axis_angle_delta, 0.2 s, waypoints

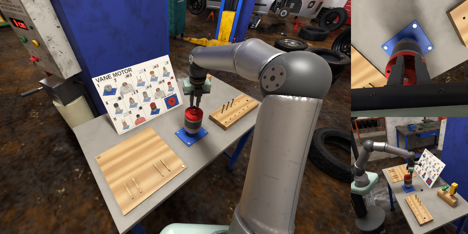R 580 86 162, -1 0 -100, 16 -99 0, 17. Base. Head 2 45. Camera 14 153 645, 70 3 -71, 4 -100 0

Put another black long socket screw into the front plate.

position: 0.8 -1.3 1.5; rotation: 0.00 0.00 -1.00 2.0
base: 0.0 0.0 0.0
head: -0.1 0.0
